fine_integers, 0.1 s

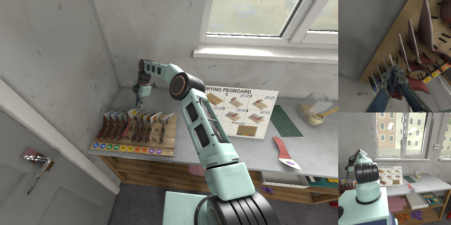R 576 406 118, -22 29 -93, -66 -75 -8, 3. Base. Head 6 49. Camera -3 143 762, 66 7 -75, 10 -99 0
57550,40594,11831,-27272,10110,4589,282,0,0,0,1011,8515

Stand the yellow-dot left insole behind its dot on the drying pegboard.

57612,40608,10388,-27260,10110,4588,0,2,-16,0,982,8502
